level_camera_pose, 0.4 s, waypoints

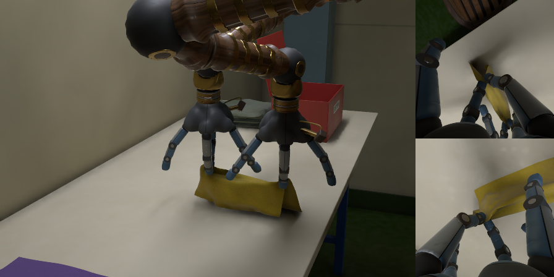R 2 483 1353, 1 100 8, -11 8 -99, 0, tips 0 -10 180, 123 0 175, 0 9 179, -115 0 177. L 181 482 1260, 1 100 9, -11 9 -99, 0, tips 0 11 181, 116 0 177, 0 -6 182, -129 0 171. Base. Camera 589, 0 29 96, 100 1 0
R500621588501600508489508401000t500500500i500500500m500500500r500500500 L545621565501600509489509401000t500500500i500500500m500500500r500500500 B500500500

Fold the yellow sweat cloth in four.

R496626581502598519489519402000t500524484i507500495m500468476r500500501 L541626557502598518489518402000t500473482m500538474r499500500
